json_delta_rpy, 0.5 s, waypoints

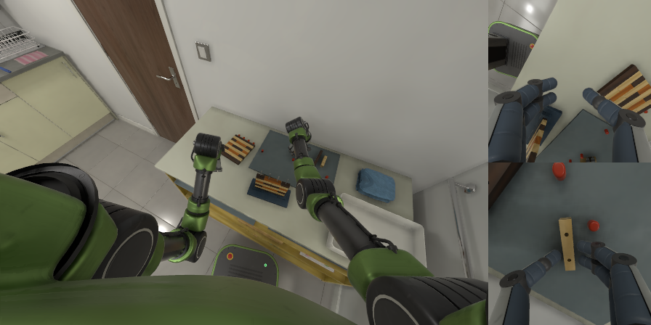R 728 -164 34, 0 0 -100, -53 85 0, 22, tips 0 -21 145, 12 19 147, -12 19 147. L 480 221 155, 0 0 -100, 97 26 0, 35, tips 0 27 145, 12 -25 146, -12 -25 147. Base. Camera 103 15 800, 53 11 -84, 21 -98 0

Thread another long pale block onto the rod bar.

{"right": {"position": {"x": 0.3, "y": 0.1, "z": -7.0}, "rotation": {"roll": 0.0, "pitch": -0.1, "yaw": 0.0}, "grip": 0.00, "thumb": {"thumb_x": 0.0, "thumb_y": 5.2, "thumb_z": -0.9}, "index": {"index_x": 0.0, "index_y": -6.9, "index_z": -0.8}, "middle": {"middle_x": 0.0, "middle_y": -5.9, "middle_z": -0.8}}, "left": {"position": {"x": -0.3, "y": 0.0, "z": 0.1}, "thumb": {"thumb_x": 0.0, "thumb_y": 0.3, "thumb_z": -0.3}, "index": {"index_x": 0.0, "index_y": -0.4, "index_z": -0.1}, "middle": {"middle_x": 0.0, "middle_y": -0.5, "middle_z": -0.2}}, "base": {"forward": -0.1, "left": 0.0, "turn_left": 0.0}}
